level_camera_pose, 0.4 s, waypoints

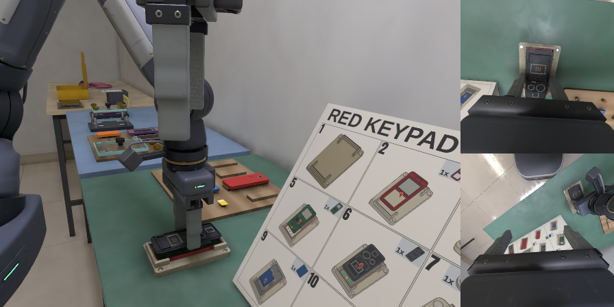R -37 49 274, 0 100 0, 0 0 100, 110. L -64 295 470, 0 100 0, -47 0 88, 49. Base. Camera 336, 1 31 95, 100 -3 0
R491512318500600500500500600110 L484574367500600500453500588049 B500500500

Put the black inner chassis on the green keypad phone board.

L484574367500600500453500589047
